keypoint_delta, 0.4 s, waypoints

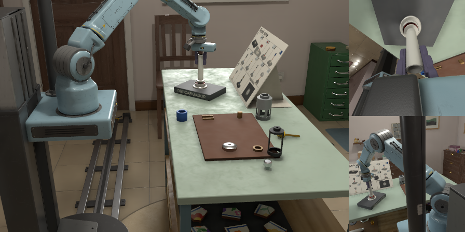R 103 463 1729, 0 100 1, 92 1 -39, 25. Base. Camera 612, 0 39 92, 100 1 0

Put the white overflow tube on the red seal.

R500508500508500497493500503
